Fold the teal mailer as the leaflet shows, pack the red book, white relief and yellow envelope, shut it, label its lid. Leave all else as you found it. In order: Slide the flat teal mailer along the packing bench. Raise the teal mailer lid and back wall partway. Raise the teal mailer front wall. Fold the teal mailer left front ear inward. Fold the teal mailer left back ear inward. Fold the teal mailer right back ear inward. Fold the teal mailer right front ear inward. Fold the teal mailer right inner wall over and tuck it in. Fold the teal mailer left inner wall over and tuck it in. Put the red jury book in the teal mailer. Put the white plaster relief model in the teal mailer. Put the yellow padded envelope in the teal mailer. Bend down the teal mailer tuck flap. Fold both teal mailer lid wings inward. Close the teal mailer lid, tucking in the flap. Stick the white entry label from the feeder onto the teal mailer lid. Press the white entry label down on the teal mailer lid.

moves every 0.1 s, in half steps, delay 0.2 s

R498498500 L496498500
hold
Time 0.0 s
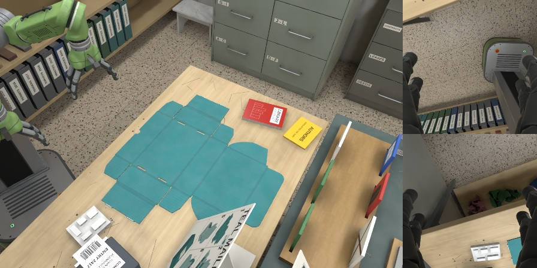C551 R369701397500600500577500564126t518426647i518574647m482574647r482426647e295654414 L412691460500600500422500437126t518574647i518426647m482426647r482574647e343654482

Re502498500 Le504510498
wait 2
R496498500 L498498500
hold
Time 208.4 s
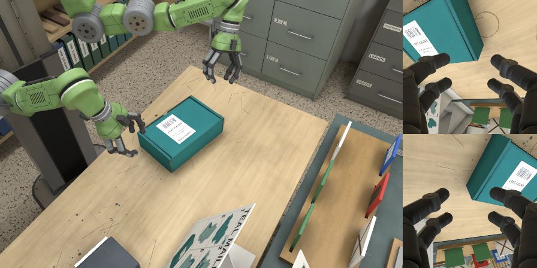C551 R453688398534593516526475593050t519467647i518533647m482533647r482467646e366660415 L517688464486589457589530533050t518533646i518467647m482467646r482533647e451651496

hold
hold
hold
hold
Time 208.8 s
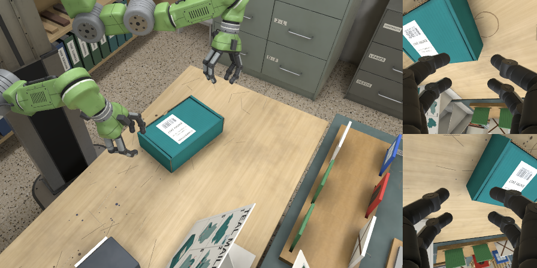C551 R453688398533593516526475593050t519467647i518533647m482533647r482467646e366660415 L517688464485589458589530533050t518533646i518467647m482467646r482533647e451651496

hold
hold
hold
hold
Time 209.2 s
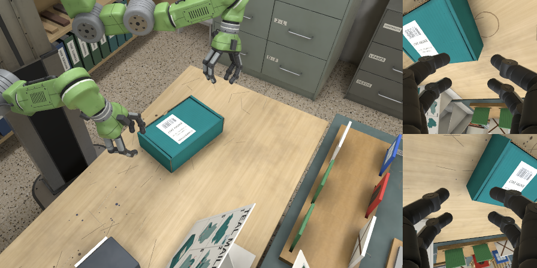C551 R453688398533593516526475593050t519467647i518533647m482533647r482467646e366660415 L517688464485589457589530533050t518533646i518467647m482467646r482533647e452651496

hold
hold
hold
hold
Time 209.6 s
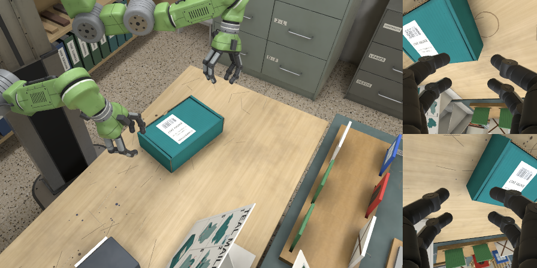C551 R453688398533593516526475593050t519467647i518533647m482533647r482467646e366660415 L517688464485589457589530533050t518533646i518467647m482467646r482533647e451651496

done
